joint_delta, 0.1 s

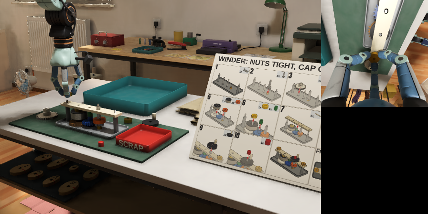R joints -11 33 97 -2 42 -148, 495 100 115, -1 0 -100, -94 33 1, 22, tips 0 -19 146, 16 9 146, -16 9 146. Torso joints 276. Base. Camera -369 -826 460, 80 52 -31, 54 -84 -1

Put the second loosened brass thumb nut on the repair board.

R509536441505522672485t500510496i489492494m510492495
